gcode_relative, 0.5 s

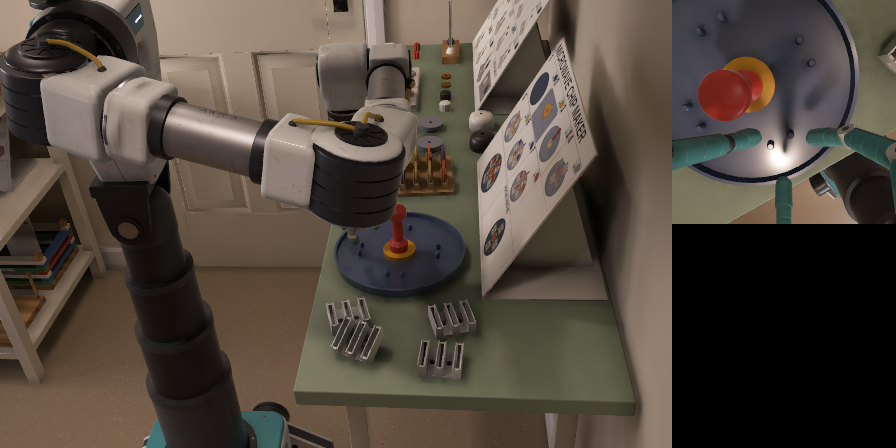R 349 51 922, 0 0 -100, -90 -43 0, 46, tips 0 -29 199, 25 15 200, -25 14 199. Base. Camera 477 -1017 1680, -13 81 -57, 99 9 -9

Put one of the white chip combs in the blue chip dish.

G91 G1 X-0.2 Y0.0 Z-0.3 A-0.1 B0.2 C0.2 S45.6
